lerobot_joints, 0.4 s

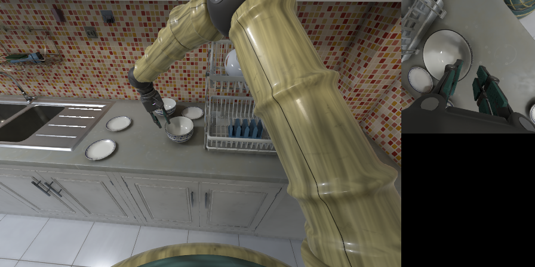R joints 129 -14 37 79 -38 -62 31, 775 173 1005, 7 -22 -97, -41 88 -23, 33. Torso joints 639. Base. Camera 134 -2 1495, 74 -1 -67, -2 -100 0
{"j1.pos": 129.2, "j2.pos": -13.9, "j3.pos": 36.5, "j4.pos": 78.6, "j5.pos": -37.5, "j6.pos": -62.1, "j7.pos": 31.0, "grip.pos": 30, "t1.pos": 639.5, "forward.pos": 0.0, "left.pos": 0.0, "turn_left.pos": 0.0}

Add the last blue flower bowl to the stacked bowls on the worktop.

{"j1.pos": 129.8, "j2.pos": -13.9, "j3.pos": 36.9, "j4.pos": 78.3, "j5.pos": -37.0, "j6.pos": -63.0, "j7.pos": 30.7, "grip.pos": 30, "t1.pos": 639.5, "forward.pos": 0.0, "left.pos": 0.0, "turn_left.pos": 0.0}
